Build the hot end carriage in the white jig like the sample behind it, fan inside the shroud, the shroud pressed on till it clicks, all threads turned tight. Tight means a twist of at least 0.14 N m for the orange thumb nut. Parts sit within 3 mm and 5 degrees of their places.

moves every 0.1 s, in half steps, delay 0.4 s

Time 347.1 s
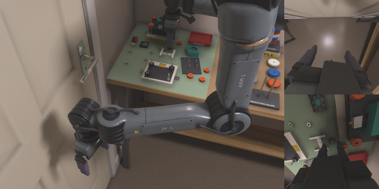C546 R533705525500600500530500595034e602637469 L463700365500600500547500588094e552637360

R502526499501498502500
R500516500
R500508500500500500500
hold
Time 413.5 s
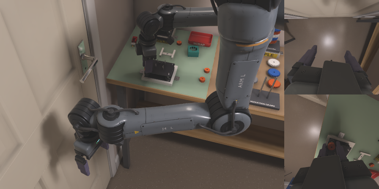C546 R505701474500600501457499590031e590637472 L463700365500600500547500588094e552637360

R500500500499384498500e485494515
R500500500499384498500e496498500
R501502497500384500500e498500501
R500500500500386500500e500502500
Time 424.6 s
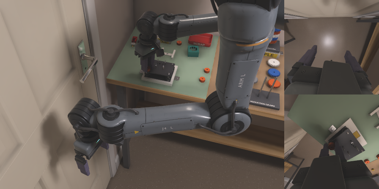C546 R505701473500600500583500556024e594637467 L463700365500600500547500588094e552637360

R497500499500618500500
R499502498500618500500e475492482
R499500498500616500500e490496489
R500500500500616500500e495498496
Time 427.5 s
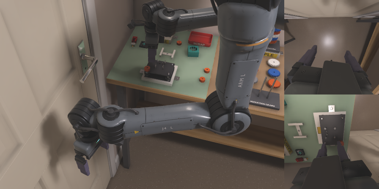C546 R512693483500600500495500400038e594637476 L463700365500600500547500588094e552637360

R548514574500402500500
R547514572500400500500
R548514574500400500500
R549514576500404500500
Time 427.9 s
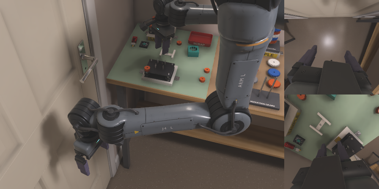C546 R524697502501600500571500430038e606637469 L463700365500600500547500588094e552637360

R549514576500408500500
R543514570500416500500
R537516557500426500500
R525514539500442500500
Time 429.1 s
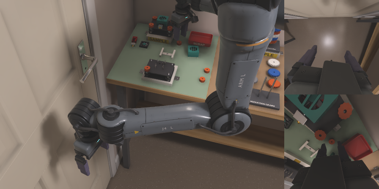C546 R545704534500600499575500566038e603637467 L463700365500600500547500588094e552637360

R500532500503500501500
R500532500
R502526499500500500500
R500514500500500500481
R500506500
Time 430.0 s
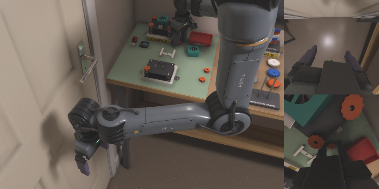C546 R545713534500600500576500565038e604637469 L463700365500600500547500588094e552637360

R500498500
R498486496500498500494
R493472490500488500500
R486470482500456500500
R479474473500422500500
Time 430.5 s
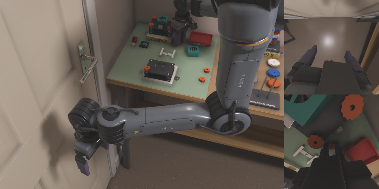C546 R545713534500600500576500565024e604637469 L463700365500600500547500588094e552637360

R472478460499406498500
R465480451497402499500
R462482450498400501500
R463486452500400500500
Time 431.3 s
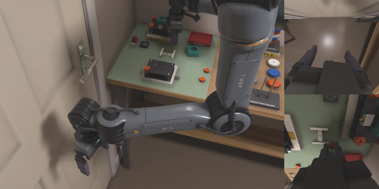C546 R535703520500600500486500599024e605637468 L463700365500600500547500588094e552637360

R465488455500402500500
R465486455500402500500
R467486454500400500500
R464488453500400500500e471496493
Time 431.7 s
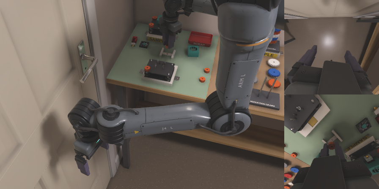C546 R527700510500600500421500561024e600637469 L463700365500600500547500588094e552637360

R464488453499400498500e478498484
R467488454499404498500e480498483
R472490460498414501500e483498489
R476490467498426501500e485498492
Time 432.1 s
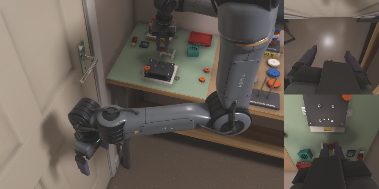C546 R520697500500600501401500488024e593637469 L463700365500600500547500588094e552637360

R483494477500448500500e488498495
R488496486500468500500e493500499
R495498494500484500500
hold
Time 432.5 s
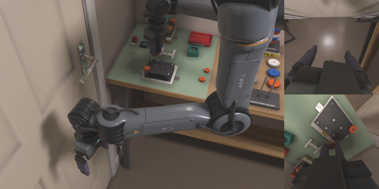C546 R513695491500600500431500427024e589636466 L463700365500600500547500588094e552637360

hold
hold
R495512503
R491522505
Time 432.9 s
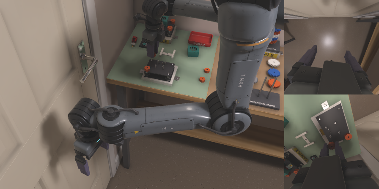C546 R511694488500600500448500414024e588636466 L463700365500600500547500588094e552637360

R495520507
R497516504
R500514500
R500510500
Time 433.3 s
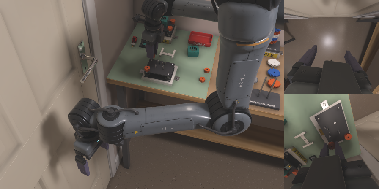C546 R510697489500600500448500414024e588636470 L463700365500600500547500588094e552637360

R500506500
R500504500500504500500
R500502500500528500500
R500500500500560500500
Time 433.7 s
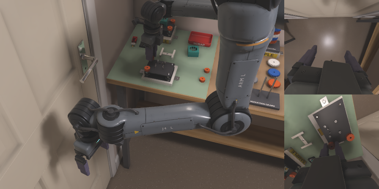C546 R509700489500600500448500415024e589636475 L463700365500600500547500588094e552637360

R500500500500588500500
R500500500500608500500
R500500500500616500500
R502500499500616500500
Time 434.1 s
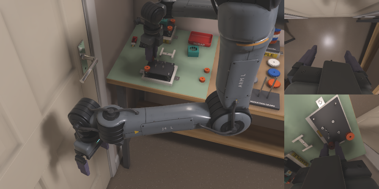C546 R509700489500600500436500424024e590636475 L463700365500600500547500588094e552637360

R502500499500616500500
R502500499500616500500
R502500499500616500500
R502500499500618500500
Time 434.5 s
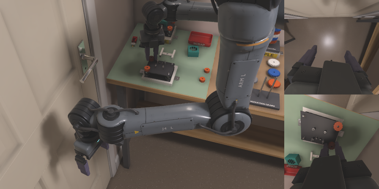C546 R510700489500600500400500506024e595637471 L463700365500600500547500588094e552637360

R502500499500618500500
R500500500500616500500
R500500500500616500500
R499500498500616500500
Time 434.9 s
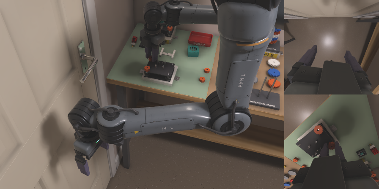C546 R510700489500600500434500575024e597637469 L463700365500600500547500588094e552637360

R499500498500618500500
R499500498500618500500
R499500498500616500500
R499500498500616500500
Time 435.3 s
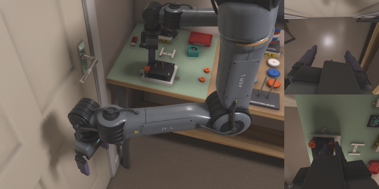C546 R510700489500600500517500599024e598637469 L463700365500600500547500588094e552637360

R499500498500618500500
R499500498500616500500
R497500499500616500500
R497500499500616500500e462496488
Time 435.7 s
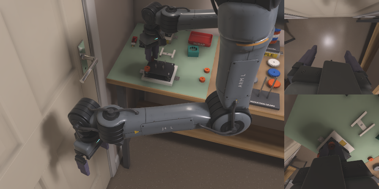C546 R510700489500600500592500538024e595637469 L463700365500600500547500588094e552637360

R498500501500616500500
R498500501500618500500e480496492
R498500501500618500500e497500499
R501500502500616500500e500500500
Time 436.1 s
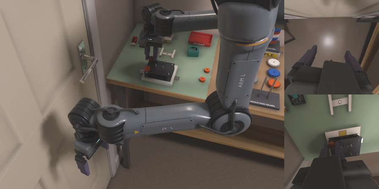C546 R510700489500600500588500452024e588636467 L463700365500600500547500588094e552637360

R501500502500616500500e500500500
R501500502500614500500e498500501
R501500502502598499500e498500501
R500500500500576500500e501500502
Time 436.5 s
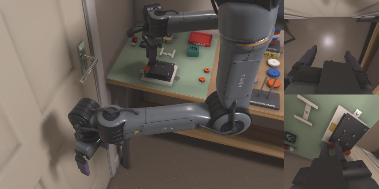C546 R509700489500600500517500402024e586636466 L463700365500600500547500588094e552637360

R500500500500542500500
hold
R500500500500502500500
hold
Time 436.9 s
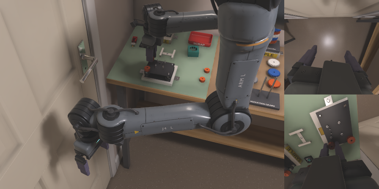C546 R509700489500600500447500415024e585636466 L463700365500600500547500588094e552637360

R500500500500500500510
hold
hold
hold
hold
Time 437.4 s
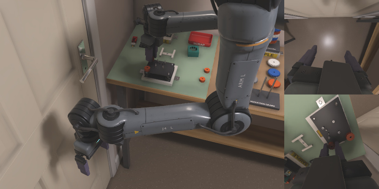C546 R509700489500600500441500419024e585636466 L463700365500600500547500588094e552637360

hold
R500498500500496500500
R500486500500470500500
R502474499500440500500
R503480501500412500500
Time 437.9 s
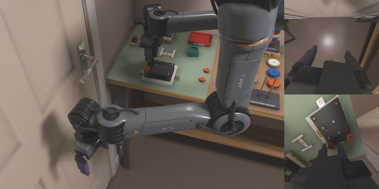C546 R509700489500600500442500419034e585636466 L463700365500600500547500588094e552637360

R500494500500392500500
R499500498500384500500
R500500500500384500500
R500500500500384500500
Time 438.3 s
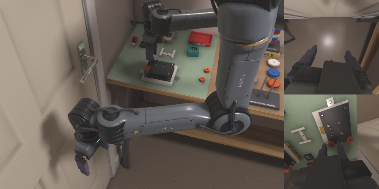C546 R510697489500600500470500405034e588636471 L463700365500600500547500588094e552637360

R500500500500384500500
R500500500498384501500
R500500500498384501500
R499500498500384500500
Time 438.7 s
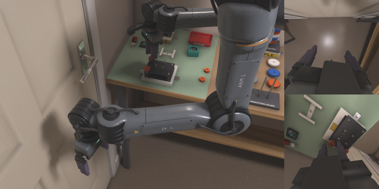C546 R510697489500600501564500423034e595637472 L463700365500600500547500588094e552637360

R500500500500384500500
R501500502500384500500
R500500500500382500500
R500500500500384500500
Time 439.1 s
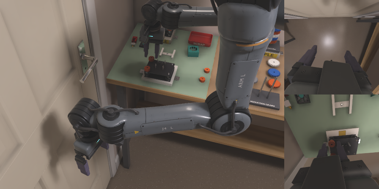C546 R510697489500600500600500490034e597637470 L463700365500600500547500588094e552637360

R500500500500384500500
R500500500500384500500
R500500500499382498500
R499500498499382498500
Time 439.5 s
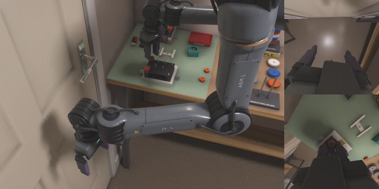C546 R510697489500600500562500579034e598637469 L463700365500600500547500588094e552637360

R497500499500384500500
R500500500500384500500e475496504
R501500502500384500500
R498498501500384500500
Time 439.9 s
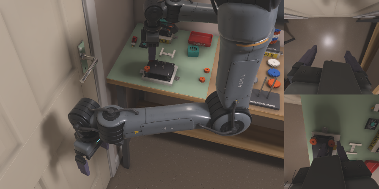C546 R510697489500600500487500599034e597637468 L463700365500600500547500588094e552637360

R502500499499384498500
R499500498499382498500
R500500500500384500500e488498504
R501500502500384500500e500500500
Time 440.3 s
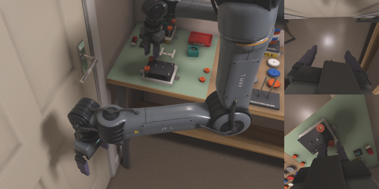C546 R510697489500600500410500543034e591637470 L463700365500600500547500588094e552637360

R504504498500386500500e504500503
R500516500500402500500e506500524
R501528502500426500486e507498544
R501522502500458500500e503498532
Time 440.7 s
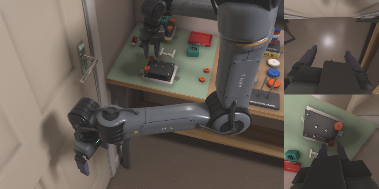C546 R510697489500600500410500456034e588636471 L463700365500600500547500588094e552637360

Re501498511
hold
hold
hold
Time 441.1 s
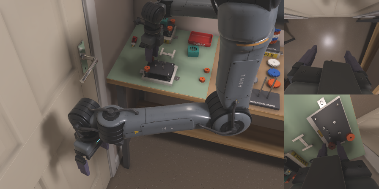C546 R510701489500600500448500415034e589636477 L463700365500600500547500588094e552637360

hold
R500500500500500500495
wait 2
R500500500500530500500
R500500500500564500500
R499500498500590500500
R499500498500608500500
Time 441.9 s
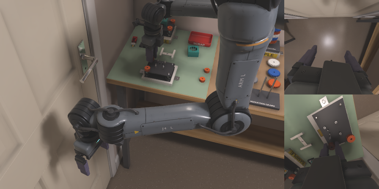C546 R510701489500600500448500415024e589636477 L463700365500600500547500588094e552637360

R500500500500616500500
R500500500500616500500
R500500500500616500500
R500500500500616500500
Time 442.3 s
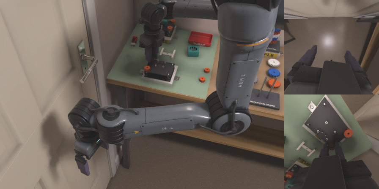C546 R510701489500600500412500453024e592637473 L463700365500600500547500588094e552637360

R500500500500616500500
R500500500500616500500
R500500500500618500500
R500500500500618500500
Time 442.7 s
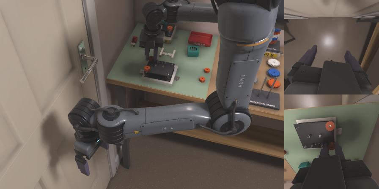C546 R510701489500600500404500529024e595637471 L463700365500600500547500588094e552637360

R500500500500616500500
R500500500500616500500
R500500500500616500500
R500500500500616500500
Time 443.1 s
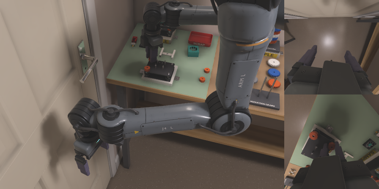C546 R510701489500600500473500596024e598637469 L463700365500600500547500588094e552637360

R500500500500618500500
R500500500500618500500
R500500500500616500500
R500500500500616500500
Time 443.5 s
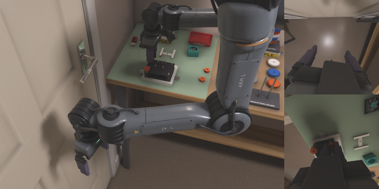C546 R510701489500600500558500581024e597637469 L463700365500600500547500588094e552637360

R500500500500616500500
R500500500500616500500
R500500500500616500500
R500500500500618500500
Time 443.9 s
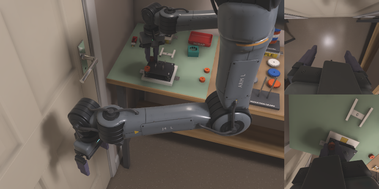C546 R510701489500600500599500516024e594637468 L463700365500600500547500588094e552637360

R500500500500618500500e483496493
R500500500500616500500e497500499
R501500502500616500500e501500502
R500500500500614500500e501500502
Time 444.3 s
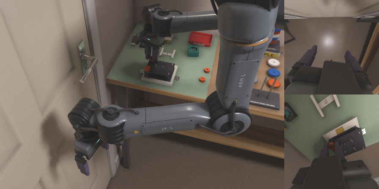C546 R510701489500600500567500425024e586636465 L463700365500600500547500588094e552637360

R500500500500598500500e499498498
R500500500500576500510e497498499
R500500500500542500500
hold
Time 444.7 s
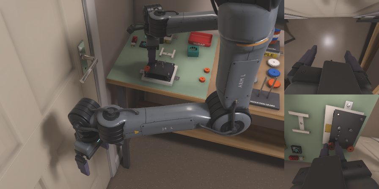C546 R510701489500600500484500401024e586636465 L463700365500600500547500588094e552637360

hold
R499500498500500500500
hold
R500496500500494500500
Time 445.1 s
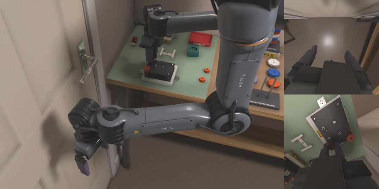C546 R510701489500600500442500419024e585636465 L463700365500600500547500588094e552637360

R501482502500470500500
R501470502500440500500
R501478502500412500500
R500494500500392500500
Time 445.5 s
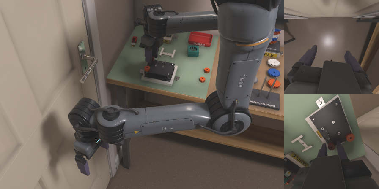C546 R510701489500600500442500419034e585636465 L463700365500600500547500588094e552637360

R501500497500384500500
R500500500500384500500
R500500500500384500500
R499500498500384500500
